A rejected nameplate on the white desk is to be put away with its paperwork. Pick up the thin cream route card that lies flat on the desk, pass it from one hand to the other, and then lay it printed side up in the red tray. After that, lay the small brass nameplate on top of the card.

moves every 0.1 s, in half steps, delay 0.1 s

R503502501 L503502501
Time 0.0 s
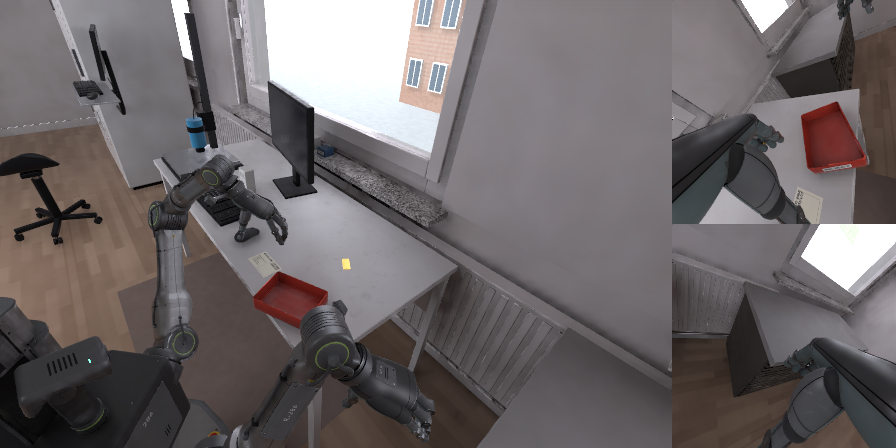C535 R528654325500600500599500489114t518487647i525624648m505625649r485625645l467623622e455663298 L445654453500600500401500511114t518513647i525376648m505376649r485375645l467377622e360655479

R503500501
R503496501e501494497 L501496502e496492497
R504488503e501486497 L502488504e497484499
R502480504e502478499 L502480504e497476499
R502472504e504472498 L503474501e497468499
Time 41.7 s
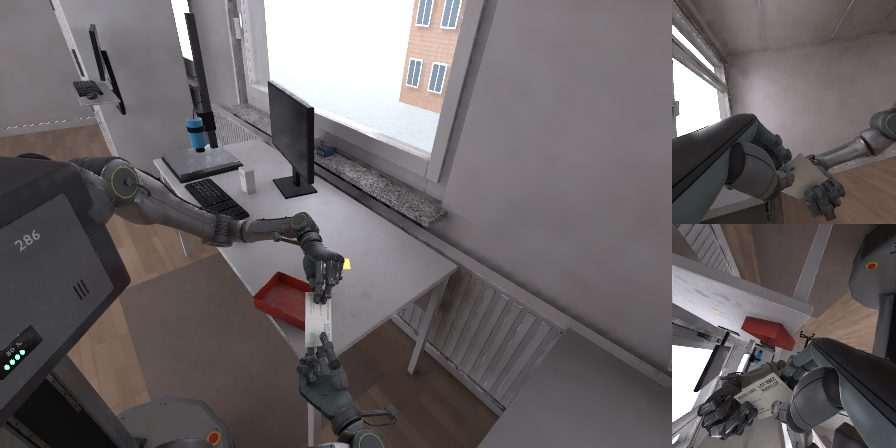C535 R496663366474439575451575545018t518537648i528573649m507574649r488549577l474548568e446648292 L495648386506560420450571550000t518452647i528437648m507439649r488449567l474450561e406660468

R511516478t500495500l501500501 L496494518503498501500
R515518465500502500500l501499501 L490492528504496500500
R522510448500506500500 L480494540511488499500
R526500434499508498500l500499501 L472502549515482499500
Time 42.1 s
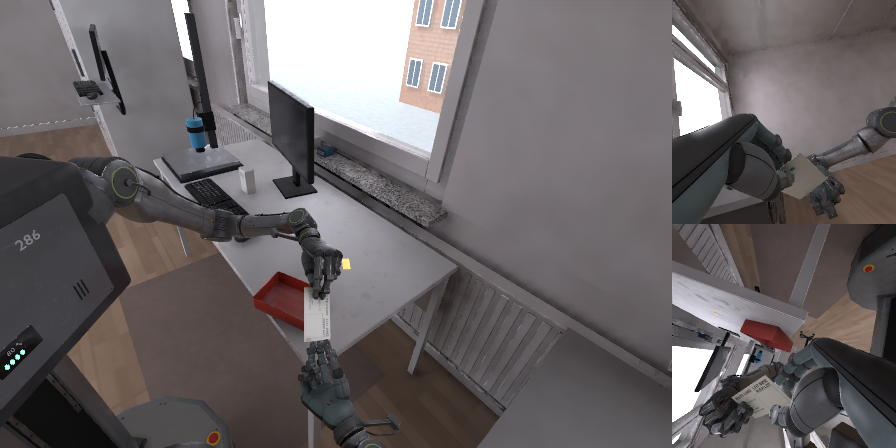C535 R498665361475439575452575545030t518532648i528580649m508580649r489548578l475547570e448646290 L494646390508562422449570550000t518452647i528437648m507439649r488449567l474450561e405658472

R529490423497512499500 L464512555521474500500
R528484421497512499500 L460520557525470500500
R524486435500510500500 L459524558527468499500
R517488455500508500500 L459524558526468498500
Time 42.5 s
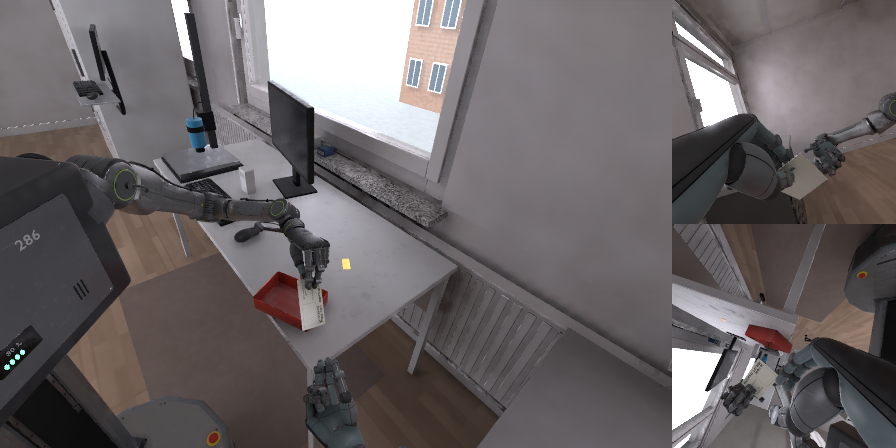C535 R503663348479440577455576547030t518532648i528580649m508580649r489548578l475546571e446650281 L487648400520572434441563550000t518452647i528437648m507439649r488449567l474450561e392647485

R511494478 L461522555524470499500
L464520551524472499500
L466518547522476499500
R503504501 L471518543520476499500
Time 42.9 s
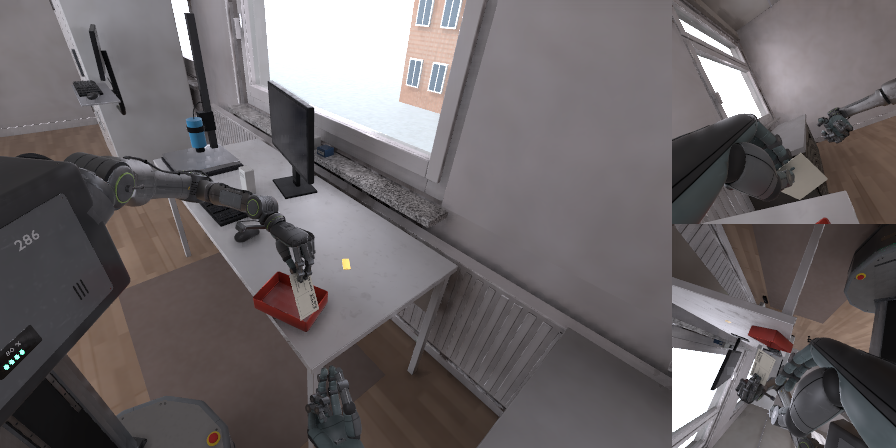C535 R505661344481440578457576548030t518532648i528580649m508580649r489548578l475546571e445652277 L480653411533582453431555547000t518452647i528437648m507439649r488449567l474450561e376630498

L472518542520478499500
L473518539520478499500
L474520541520478499500
L476520540518478500500
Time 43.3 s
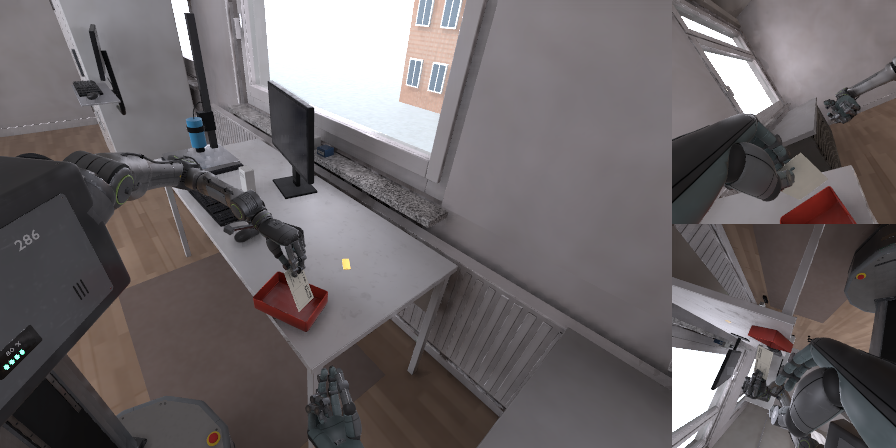C535 R505662343482440578457576548030t518532648i528580649m508580649r489548578l475546571e445652277 L475655418538586466426551544000t518452647i528437648m507439649r488449567l474450561e371623501

L479516534515482499500
L486510525511486499500
hold
hold
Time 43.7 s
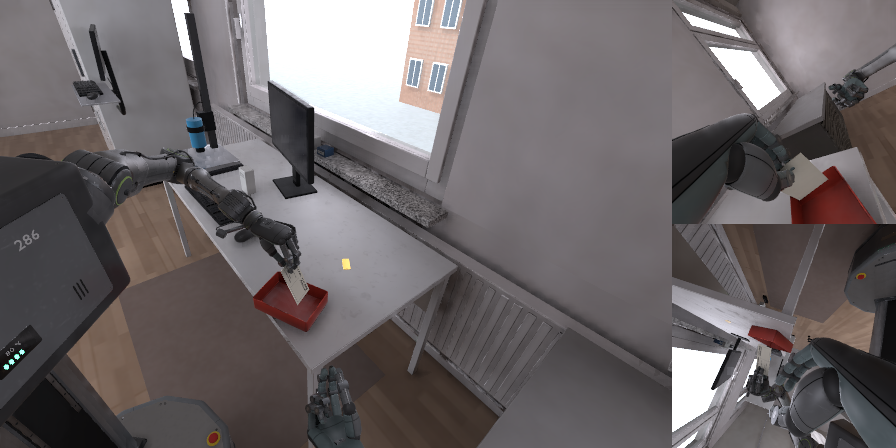C535 R505661343482440578457576548030t518532648i528580649m508580649r489548578l475546571e445652277 L472658424542588478422548540000t518452647i528437648m507439649r488449567l474450561e365618503

hold
L507510501503502501500
L514518497504506500500
L521532493504510500500
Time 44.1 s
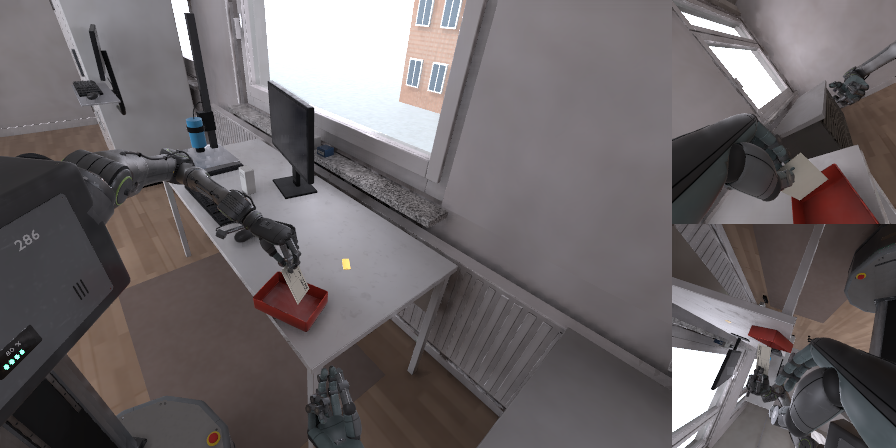C535 R505661343482440578457576548030t518532648i528580649m508580649r489548578l475546571e445652277 L472658424542588479422547541000t518452647i528437648m507439649r488449567l474450561e365618503

L526542489504510498500
L526550489504508498500
L524554490
L519550492
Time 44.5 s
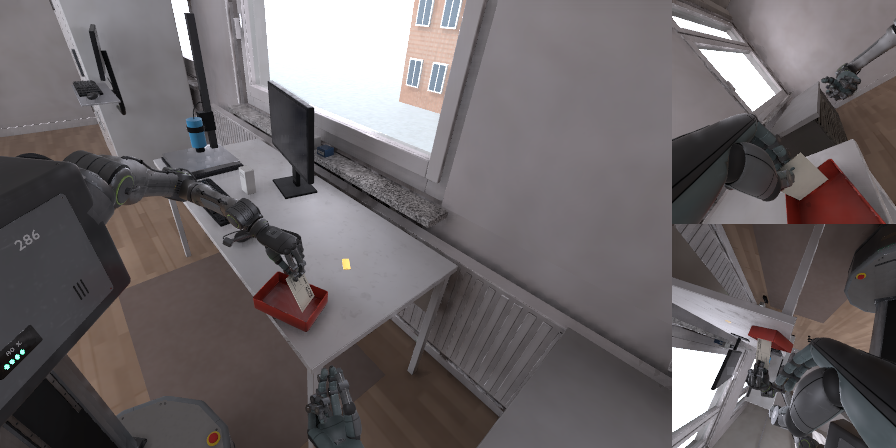C535 R505662343482440578457576548030t518532648i528580649m508580649r489548578l475546571e445652277 L476666422542588479425547546000t518452647i528437648m507439649r488449567l474450561e365632496

L513542495
L508530498
L504520500
L504512503t500490497m500507496
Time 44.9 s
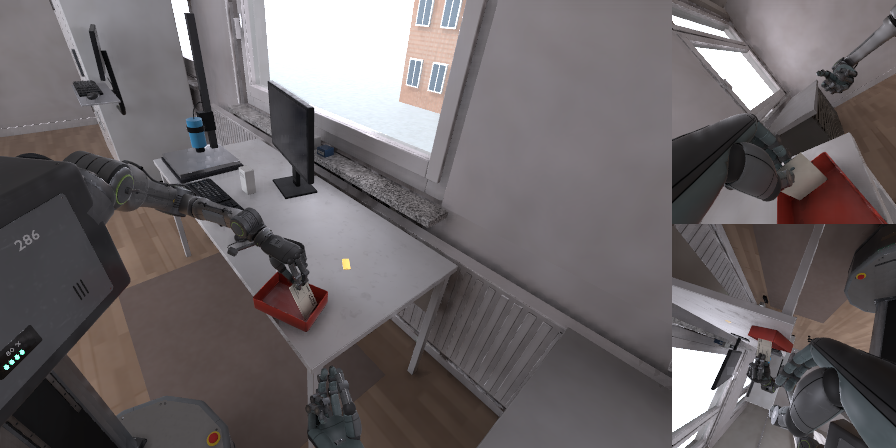C535 R505662343482440578457576548030t518532648i528580649m508580649r489548578l475546571e444652277 L478672421542588479425547547000t518452647i528437648m507439649r488449567l474450561e364644489

L504506503
hold
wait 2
Lt500494498i500502499m499503498
Lt500500499i500501500m500501500
